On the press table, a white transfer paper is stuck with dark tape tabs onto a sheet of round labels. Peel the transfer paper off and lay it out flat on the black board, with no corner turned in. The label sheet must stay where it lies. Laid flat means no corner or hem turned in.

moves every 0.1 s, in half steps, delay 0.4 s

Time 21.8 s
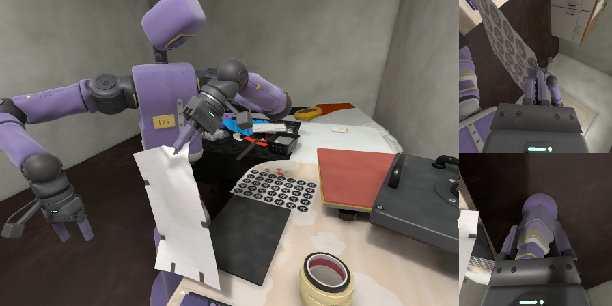C525 R406602357513599494402514513056e360534394 L474544355442567453448426458001e532538417

hold
hold
hold
hold
hold
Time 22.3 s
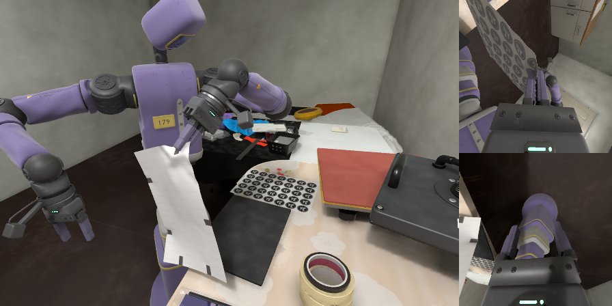C525 R406602357513599494402514513056e360534394 L474544355442567453448426458001e532538417

L515504514
L532512528
L553518543e535508551
L569522555e541506571
L577522562
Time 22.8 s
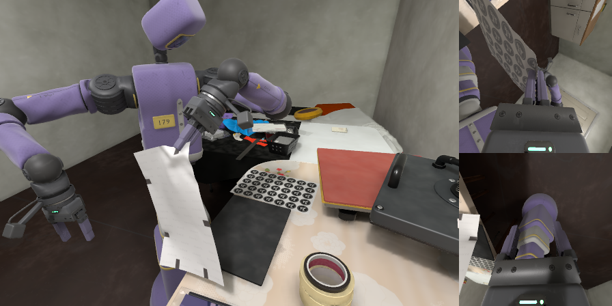C525 R406602357513599494402514513056e360534394 L474544355442567453448426458001e532538417

L578520565
L578520565501502498500
L578524565
L579528563
R503498502499500502500 L577532562
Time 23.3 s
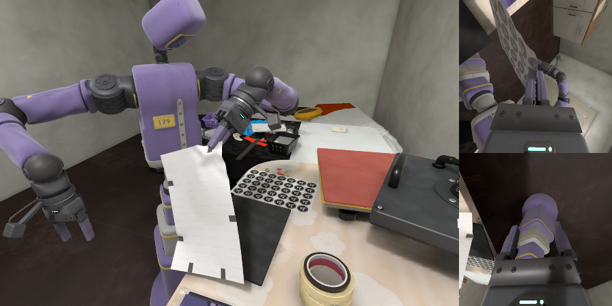C525 R406602357513599494402514513056e360534394 L491550369442566453449425458001e542541434

R520500505499496502500 L574540560
R542502508501492503500 L572548559
R563504512501488503500 L569556555
R582506514500484504500 L564562552
R592506518501480505500 L559570549
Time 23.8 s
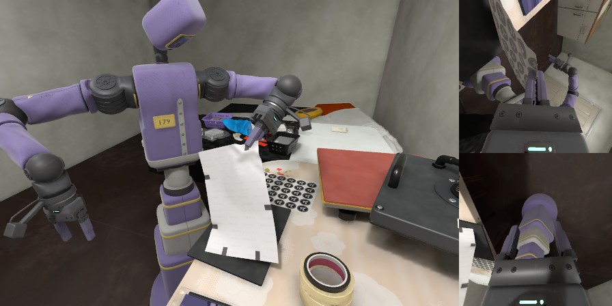C525 R407602357512599494402513512056e360534393 L512557385442567453448426458001e546536460

R594506519501480505500 L554576546
R591508519501480505500e575534449 L543580537
R589506518501480503500e582526453 L531586530
R590506517501482503500 L520588521
R590506517502482504500 L514588515
